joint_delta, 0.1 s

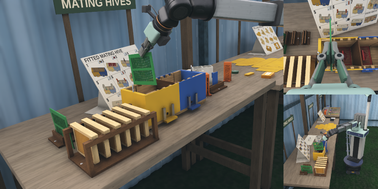R joints -3 100 217 217 -45 -78 -114, 1012 -102 287, 36 -67 -65, -88 -48 0, 2. Torso joints 646. Camera 1206 748 408, -19 -93 -31, -97 23 -10

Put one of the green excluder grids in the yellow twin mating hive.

R487485490490427526535498
